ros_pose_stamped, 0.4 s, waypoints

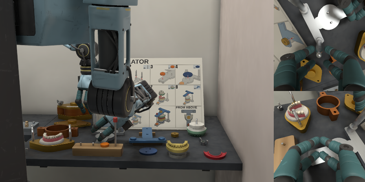R 312 96 40, -25 70 -66, 94 34 0, 0, tips 19 -5 131, 19 8 130, -19 7 129, -19 -6 129. L 377 208 95, 0 -1 -100, -99 -15 0, 18, tips 19 17 131, 19 -17 131, -19 -17 131, -19 17 131. Base. Camera -428 -743 398, 73 65 -19, 66 -75 -1
right_pose: {position: {x: 0.3120, y: 0.0958, z: 0.0399}, orientation: {x: -0.526, y: -0.745, z: -0.236, w: 0.336}}
right_gripper: {position: 0.0000}
right_thumb: {thumb_x: 0.0186, thumb_y: -0.0052, thumb_z: 0.1305}
right_index: {index_x: 0.0186, index_y: 0.0080, index_z: 0.1305}
right_middle: {middle_x: -0.0186, middle_y: 0.0066, middle_z: 0.1291}
right_ring: {ring_x: -0.0186, ring_y: -0.0065, ring_z: 0.1292}
left_pose: {position: {x: 0.3774, y: 0.2080, z: 0.0945}, orientation: {x: 0.759, y: -0.651, z: 0.003, w: 0.002}}
left_gripper: {position: 0.0182}
left_thumb: {thumb_x: 0.0189, thumb_y: 0.0174, thumb_z: 0.1307}
left_index: {index_x: 0.0186, index_y: -0.0171, index_z: 0.1310}
left_middle: {middle_x: -0.0186, middle_y: -0.0167, middle_z: 0.1309}
left_ring: {ring_x: -0.0186, ring_y: 0.0170, ring_z: 0.1311}
base: {forward: 0.0000, left: 0.0000, turn_left: 0.000}

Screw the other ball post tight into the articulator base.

right_pose: {position: {x: 0.3105, y: 0.0950, z: 0.0339}, orientation: {x: -0.529, y: -0.744, z: -0.237, w: 0.332}}
right_thumb: {thumb_x: 0.0186, thumb_y: -0.0041, thumb_z: 0.1295}
right_index: {index_x: 0.0186, index_y: 0.0045, index_z: 0.1289}
right_middle: {middle_x: -0.0186, middle_y: 0.0053, middle_z: 0.1285}
right_ring: {ring_x: -0.0186, ring_y: -0.0055, ring_z: 0.1284}
left_pose: {position: {x: 0.3635, y: 0.1963, z: 0.0939}, orientation: {x: 0.983, y: -0.185, z: 0.003, w: 0.000}}
left_gripper: {position: 0.0176}
left_thumb: {thumb_x: 0.0189, thumb_y: 0.0172, thumb_z: 0.1307}
left_index: {index_x: 0.0186, index_y: -0.0166, index_z: 0.1306}
left_middle: {middle_x: -0.0186, middle_y: -0.0162, middle_z: 0.1309}
left_ring: {ring_x: -0.0186, ring_y: 0.0163, ring_z: 0.1311}
base: {forward: 0.0004, left: 0.0002, turn_left: -0.001}
